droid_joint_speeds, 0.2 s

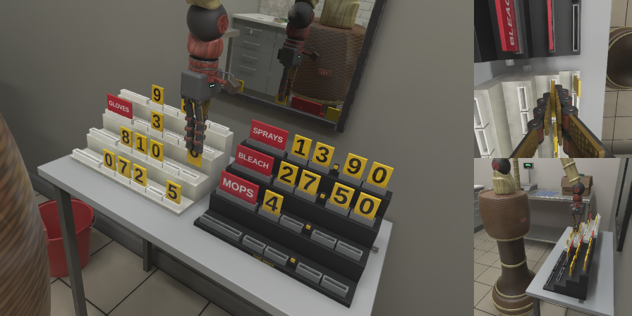R joints -13 31 41 83 2 25 -93, 582 137 911, 1 1 -100, -96 -26 -1, 5. Torso joints 389. Base. Camera 131 -399 1272, 65 58 -49, 71 -69 13

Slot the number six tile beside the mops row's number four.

[0.27, -0.23, -0.08, 0.11, 0.00, 0.21, -0.27, 1.00, 0.000, 0.000, 0.000, 0.00]
